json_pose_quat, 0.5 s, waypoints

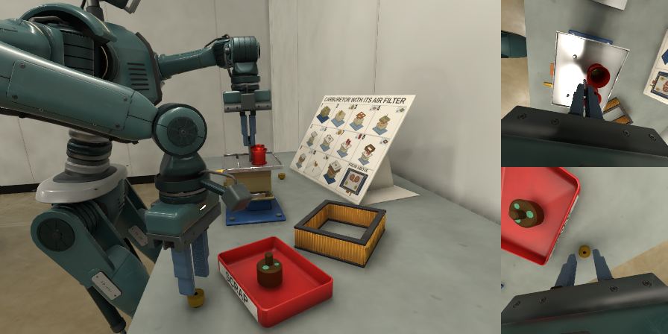R 279 -461 47, 0 1 -100, -39 -92 -1, 31. L 389 -114 177, 0 -1 -100, 100 0 0, 5. Base. Camera 342 -826 295, 6 97 -25, 100 -8 -5
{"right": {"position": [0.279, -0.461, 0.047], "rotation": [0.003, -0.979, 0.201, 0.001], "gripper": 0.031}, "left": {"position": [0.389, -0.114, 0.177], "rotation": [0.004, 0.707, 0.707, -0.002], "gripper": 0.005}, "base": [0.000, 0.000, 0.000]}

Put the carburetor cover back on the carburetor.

{"right": {"position": [0.277, -0.461, 0.026]}, "left": {"rotation": [0.004, 0.707, 0.707, -0.001], "gripper": 0.022}}
